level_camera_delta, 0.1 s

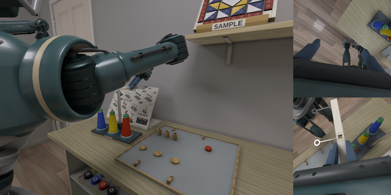R -81 106 733, -60 74 -29, -44 -1 90, 20. L -581 -14 850, 0 100 0, 98 0 -20, 110. Base. Camera 1217, 0 22 98, 100 1 0

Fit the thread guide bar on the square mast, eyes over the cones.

R495485521499519501480 L500500500
